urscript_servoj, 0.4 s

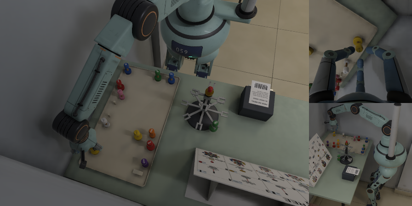R joints 17 66 48 -9 60 80, 644 -237 872, -1 -16 -99, -3 -99 16, 33, tips 0 -24 147, 21 12 147, -21 12 147. Torso joints 313. Base. Camera 770 129 1677, -41 -20 -89, -32 95 -7
servoj([0.2902, 1.1461, 0.8408, -0.1520, 1.0455, 1.3921])
rq_move(197)
set_thumb([0.000, -0.024, 0.147])
set_index([0.021, 0.012, 0.147])
set_middle([-0.021, 0.012, 0.147])
set_torso([0.313])
set_base([0.000, 0.000, 0.0000])

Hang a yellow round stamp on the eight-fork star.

servoj([0.2896, 1.1879, 0.8263, -0.1546, 1.0174, 1.3976])
set_middle([-0.021, 0.012, 0.146])
set_base([0.000, 0.000, 0.0004])
